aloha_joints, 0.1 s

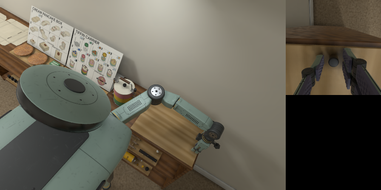R joints 15 101 94 81 78 89 -9, 555 -486 30, 0 1 -100, -100 -5 0, 34. Torso joints 552. Base. Camera -34 -275 1037, 57 21 -79, 52 -84 15
[0.261, 1.770, 1.633, 1.422, 1.364, 1.545, -0.153, 0.28, 0.552, 0.000, 0.000, 0.000]

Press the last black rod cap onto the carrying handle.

[0.261, 1.769, 1.633, 1.422, 1.364, 1.544, -0.153, 0.28, 0.552, 0.000, 0.000, 0.000]
